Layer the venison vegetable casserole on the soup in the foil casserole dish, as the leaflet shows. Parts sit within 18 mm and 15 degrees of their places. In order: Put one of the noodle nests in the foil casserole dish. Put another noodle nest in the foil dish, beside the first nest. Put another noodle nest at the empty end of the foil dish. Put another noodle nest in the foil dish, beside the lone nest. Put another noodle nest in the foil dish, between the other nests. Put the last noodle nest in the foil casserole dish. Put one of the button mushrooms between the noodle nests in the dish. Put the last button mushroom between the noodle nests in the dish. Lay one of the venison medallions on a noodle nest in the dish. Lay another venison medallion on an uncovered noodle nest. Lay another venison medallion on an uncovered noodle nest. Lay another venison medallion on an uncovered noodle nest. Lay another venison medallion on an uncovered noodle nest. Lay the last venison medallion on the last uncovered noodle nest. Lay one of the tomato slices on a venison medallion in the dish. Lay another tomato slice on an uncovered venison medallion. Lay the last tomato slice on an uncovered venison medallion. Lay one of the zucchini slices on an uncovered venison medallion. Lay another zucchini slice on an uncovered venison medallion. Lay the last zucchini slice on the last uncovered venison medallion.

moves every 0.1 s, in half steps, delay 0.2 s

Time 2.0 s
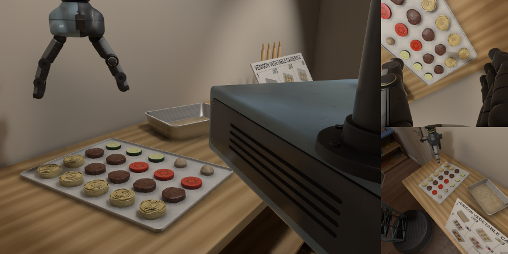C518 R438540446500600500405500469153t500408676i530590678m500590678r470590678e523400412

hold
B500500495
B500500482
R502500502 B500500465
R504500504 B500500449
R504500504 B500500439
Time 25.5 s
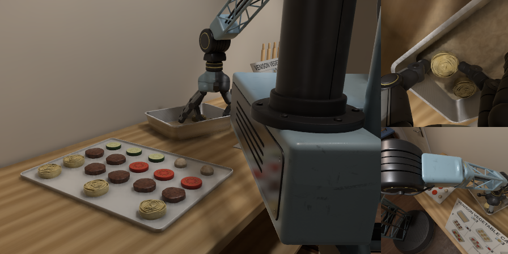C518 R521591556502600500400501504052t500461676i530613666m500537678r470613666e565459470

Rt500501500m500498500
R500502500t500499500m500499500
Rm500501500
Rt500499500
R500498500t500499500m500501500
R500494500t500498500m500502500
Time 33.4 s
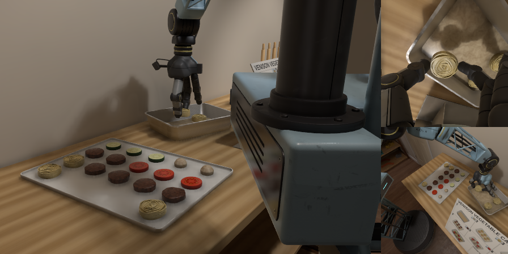C518 R493576536499600498528502596052t500461676i530612667m500536678r470612667e531437453

R497550495
R497566497
R498558500
R502542498
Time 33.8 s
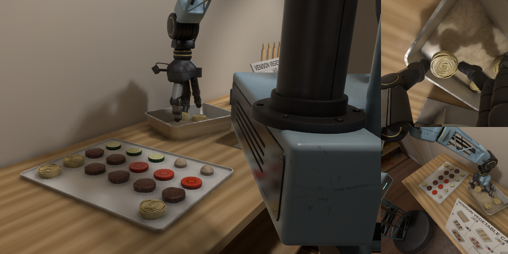C518 R493582536500600498528502596052t500461676i530612667m500536678r470612667e530440454

R500526498
R500512500
R500504500
hold
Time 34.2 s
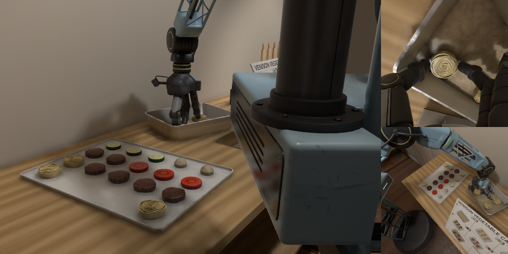C518 R492591536500600498528502596052t500461676i530612667m500536678r470612667e528446457

hold
R500502500t500501500i500503498m500498500r500503498
Rt500501500i500501500m500499500r500501500
Rt500499500m500501500
Rt500499500
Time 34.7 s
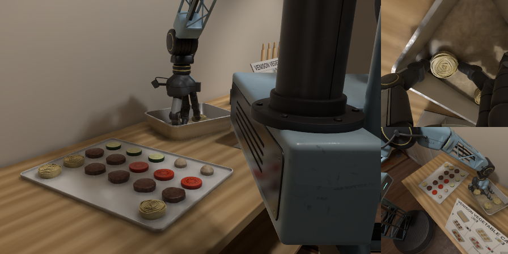C518 R492591536500600499528502596052t500461676i530612667m500536678r470612667e528446457

R502496500t500498500i500498502m500501500r500498502
R502488500t500498500i500497502m500502500r500497502
R500462500t500497500m500503500
R497438497500502500500t500499500i500503498m500501500r500503498
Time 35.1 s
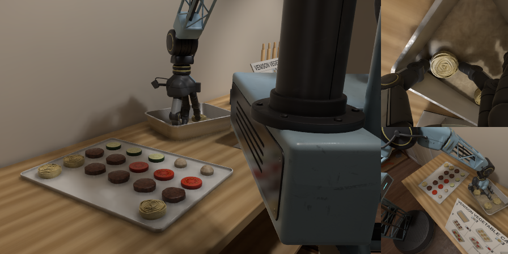C518 R492592536500600499528502596055t500459676i530612667m500537678r470612667e528446457

R487416487500508500500t500496500i500510493m500504500r500510493
R473412471500516500500t500495500i500511491m500505500r500511491
R450432450500524500500i500507494m500505500r500507494
R431466429500528498500
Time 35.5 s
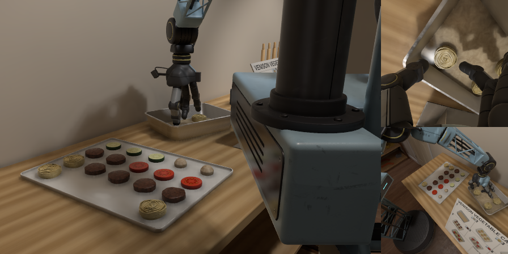C518 R492581535499600499530501595059t500457676i530615666m500540678r470615666e529439453

R420494419500530498500i500508493r500508493
R418506418500530498500i500508493r500508493
R420510419500530500500i500505496r500505496
R420512417500530500500i500504497r500504497
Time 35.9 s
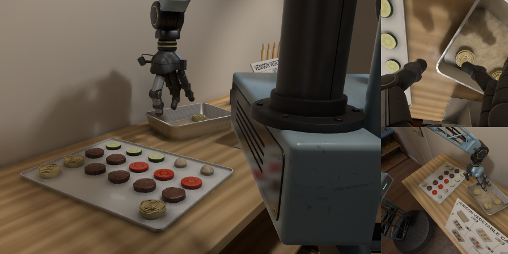C518 R479572522499600500547501588068t500453676i530619662m500544678r470619662e520429443

R420514418502530498500i500502498r500502498
R418512418502530498500i500501499r500501499
R418512420502530500500i500501499r500501499
R420512420500530500500
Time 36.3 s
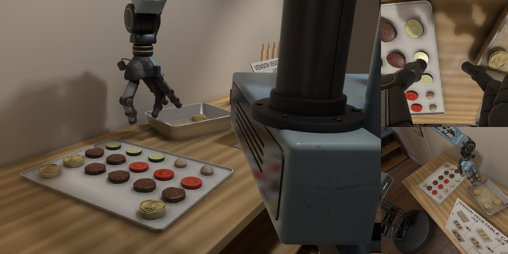C518 R463574505500600500565500576068t500453676i530624658m500544678r470624658e507427433

R422514417500530500500
R418514418500528500500
R420514418502530498500
R420512419502530498500
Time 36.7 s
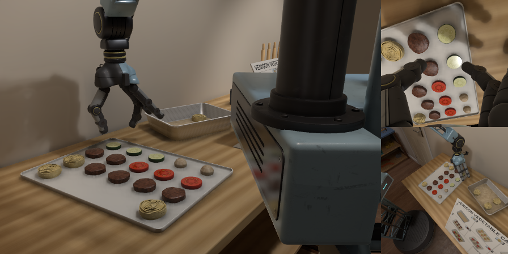C518 R447577489501600501580499560068t500453676i530623658m500544678r470623658e494427421

R420512418500530498500
R420512419500528500500
R420516419500530500500
R423520421502528500500
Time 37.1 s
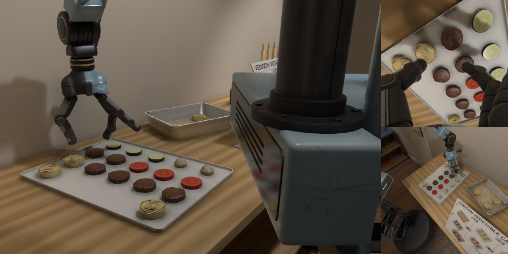C518 R430580472502600501591498541068t500453676i530623658m500544678r470623658e482430408

R434526433502526498500
R449528448500520500500
R473522473500512500500
R492508492
